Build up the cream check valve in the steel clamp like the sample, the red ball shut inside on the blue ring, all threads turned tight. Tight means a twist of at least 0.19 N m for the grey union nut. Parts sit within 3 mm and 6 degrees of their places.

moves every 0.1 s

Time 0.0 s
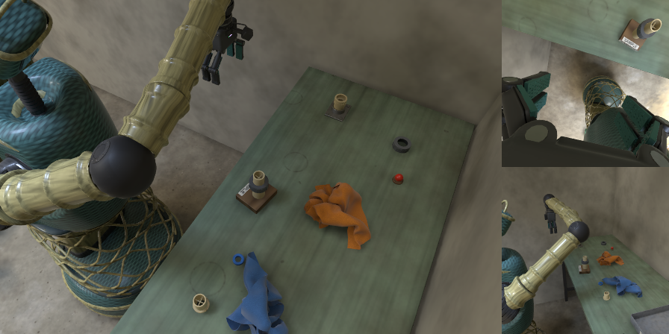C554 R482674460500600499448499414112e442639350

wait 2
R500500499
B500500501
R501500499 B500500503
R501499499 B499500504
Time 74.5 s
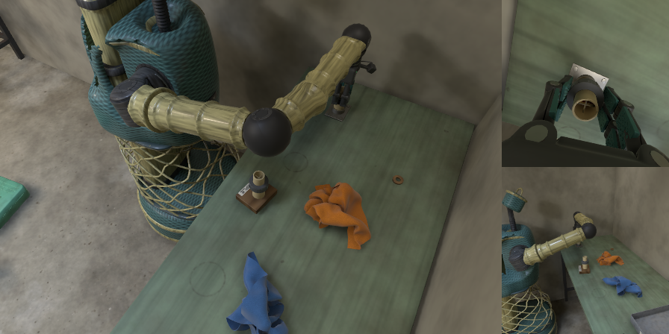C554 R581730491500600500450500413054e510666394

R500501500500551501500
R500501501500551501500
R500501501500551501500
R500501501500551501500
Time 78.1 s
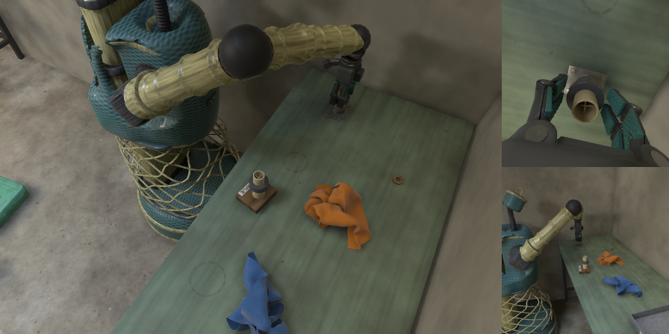C554 R581731491500600500546500589070e499629415

R500500500500448500500
R500500500500448499500
R500500501500448499500
R500500500499449500500
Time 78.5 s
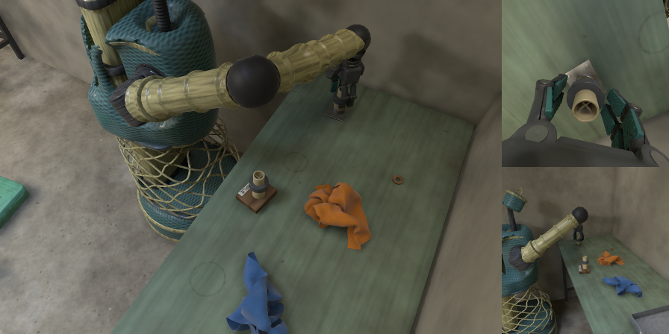C554 R581730491501600500469500595070e503640406

R500501501499448500500
R500501501500448500500
R499500500500448500500
R499500500500448500500
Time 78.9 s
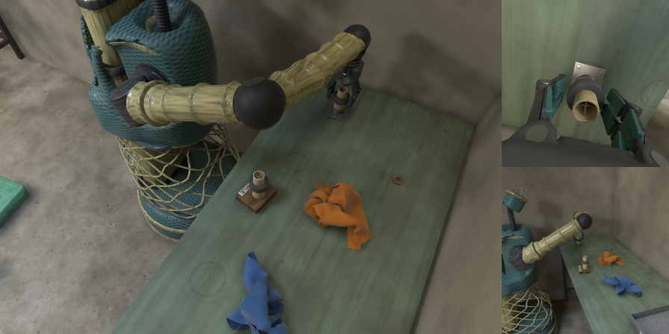C554 R581731491500600500416500554070e506651400

R500500501500448500500
R500500500500448500500
R500500500500448500500
R500500500500448500500
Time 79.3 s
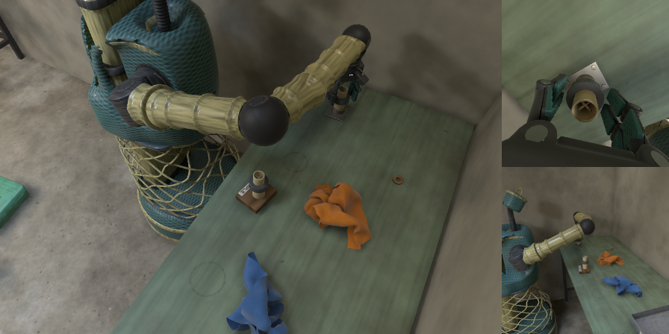C554 R581730491500600500402500478070e508660396

R500500500499448499500
R500500500499448499500
R500500501500448500500
R500500501500448500500
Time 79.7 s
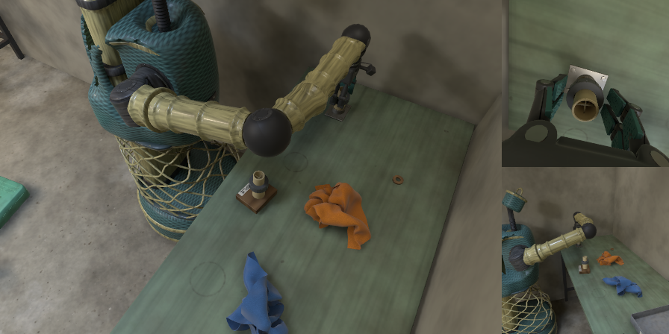C554 R581730491500600500456500410070e510668394

R500500500500451500500
R499500500500460500500
R500500501500471500500
R500500500499483500500
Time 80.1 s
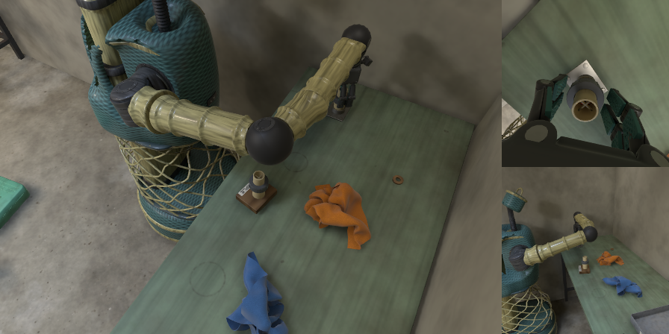C554 R581730491500600500515500401070e512673393

R500500501499491500500
R500500501
hold
R500500500500500500460
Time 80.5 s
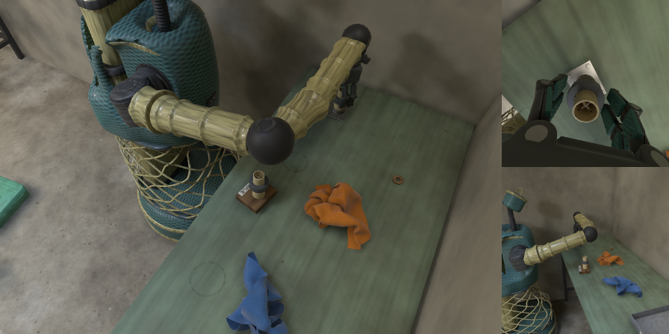C554 R581730491500600500523500403070e512673393

R500500500500500500460
R500500500500500500460
R500500500501500500490
R500500500501501500490
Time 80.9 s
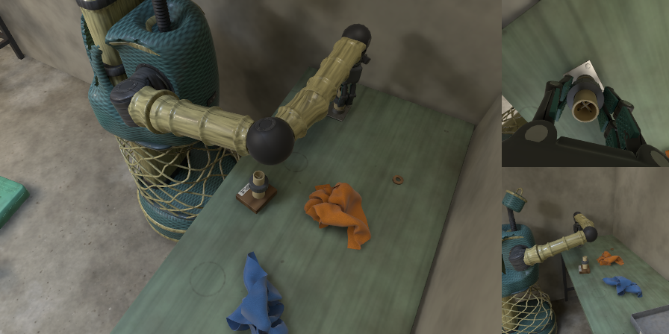C554 R581730491500600500524500403053e512673393

R500500500500511500490
R500500500501525500500
R500500500501538500500
R500500500501547500500
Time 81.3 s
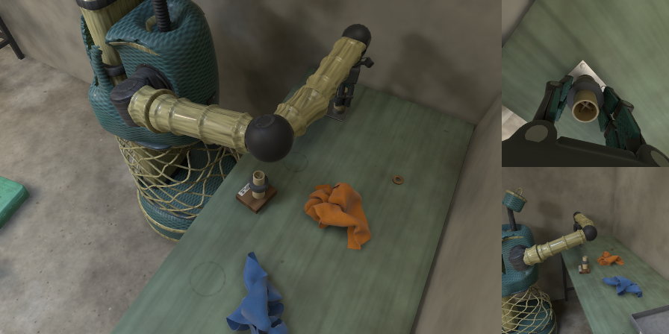C554 R581730491500600500490500401053e511670393

R500501500501551500500
R500501500500552500500
R500501500500553500500
R500501500500553500500
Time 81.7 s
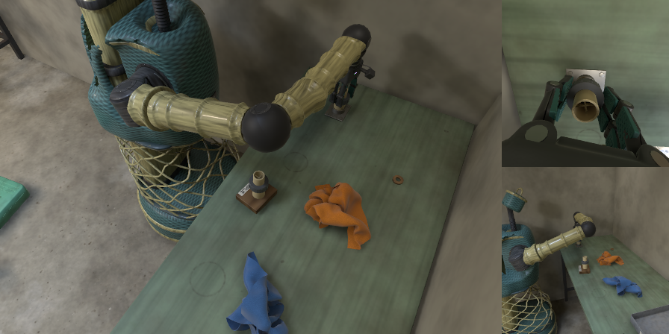C554 R581731491500600500429500429053e509662395

R500501500500552500500
R500501500500552500500
R500501500500552500500
R500501500500552500500e495483507
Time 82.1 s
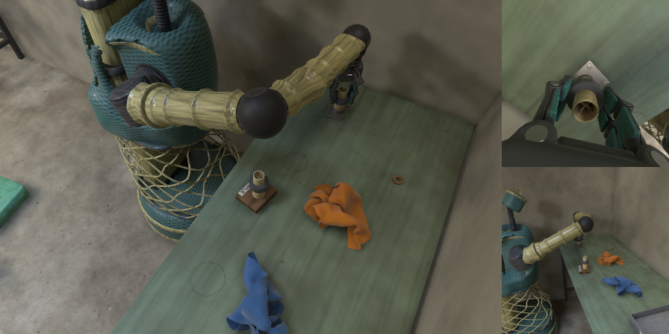C554 R581731491500600500401500511053e507654399

R500501500501553500500
R500501500501553500500
R500501500500552500500
R500501500500552501500
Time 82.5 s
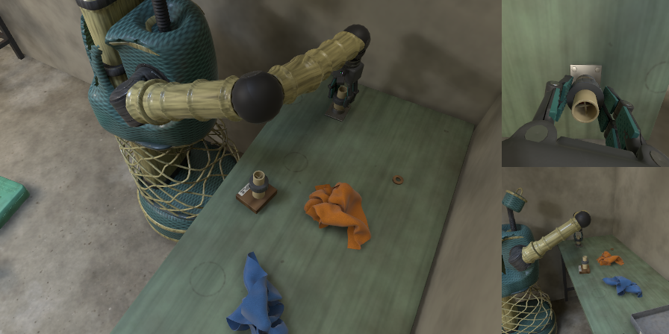C554 R581731491500600500438500579053e504645403

R500501500500553501500
R500501500501553501500
R500501500501552500500
R500501500501552500500
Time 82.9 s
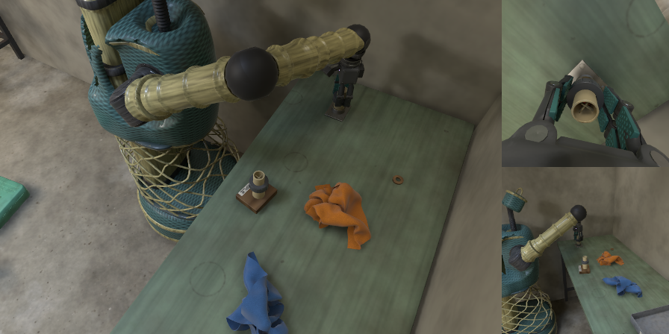C554 R581731491500600500503500600053e501634410

R500501500501552500500
R500501500501552500500e490474525
R500501500501548500500
R500501500500541500500
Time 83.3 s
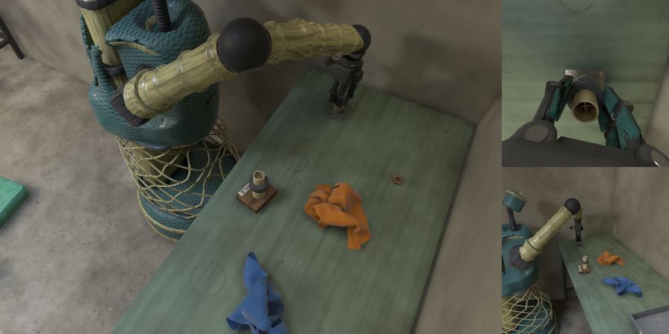C554 R581731491500600500578500562053e497624420

R500501500500533500500
R500501500500526500500
R500501500500519500500
R500501500500513500500
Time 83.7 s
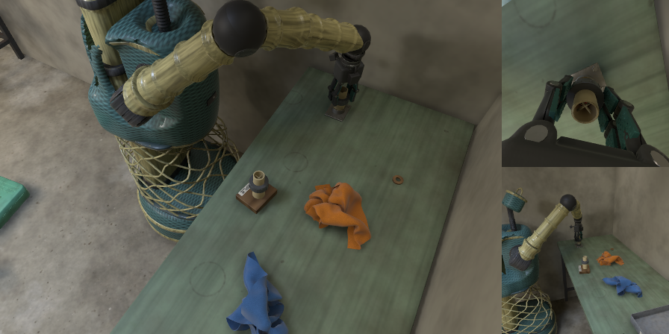C554 R581731491500600500596500528054e495619427

R500501500500509500500
R500501500499506500500
hold
R500501500500504500500
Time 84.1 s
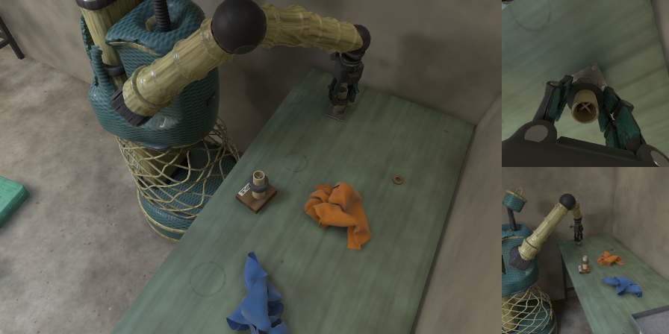C554 R581731491500600500597500524053e495618428

R500501500500504500519
hold
hold
hold
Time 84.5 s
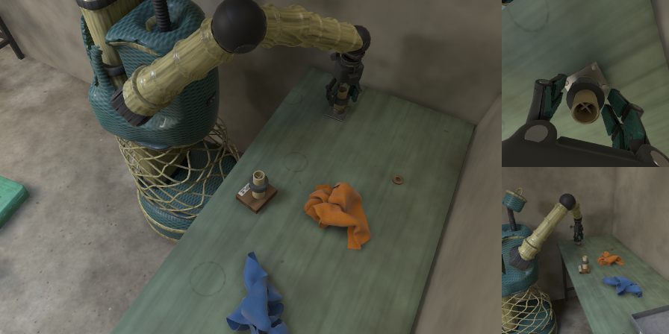C554 R581731491500600500598500521072e495618428

R500499500500501500508
R500493500
R500483500500500500515
R500470501
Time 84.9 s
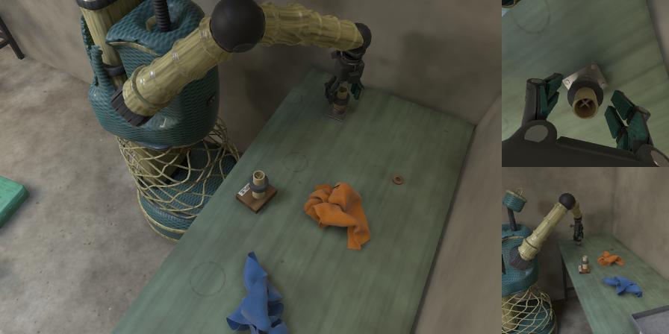C554 R581728490500600500598500520091e494617428

R500461501500500500517
R500460500
R500463500500500500507
R500472500
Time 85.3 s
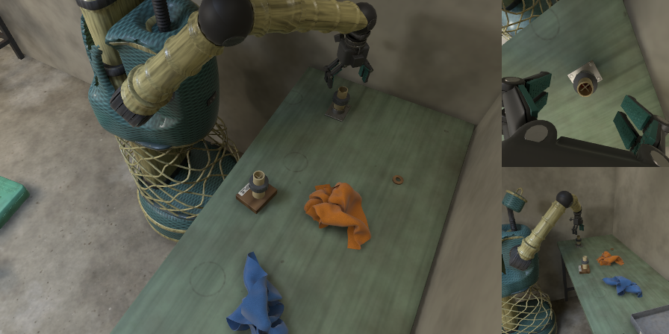C554 R581711491500600500598500520112e488612427

R500482500
R500492500
hold
R500499501
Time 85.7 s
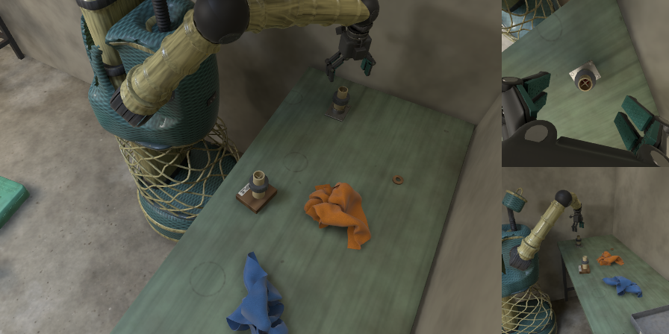C554 R581706491500600500598500520112e486611427

hold
hold
hold
hold
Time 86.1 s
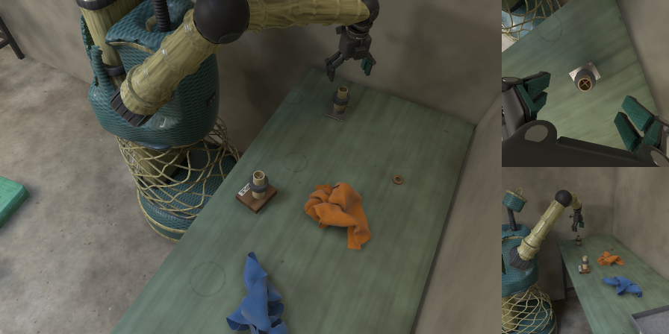C554 R581706491500600500598500520112e486611427

hold
hold
hold
R500500500
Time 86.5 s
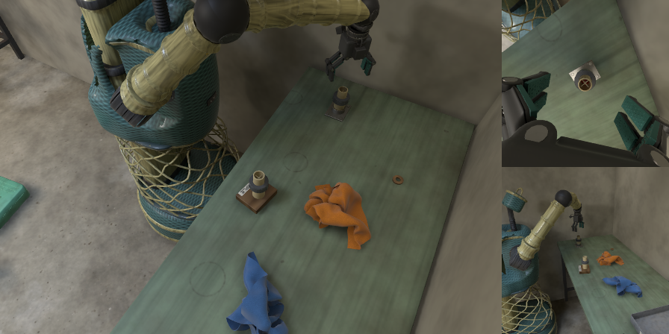C554 R581706491500600500598500520112e486611427

done
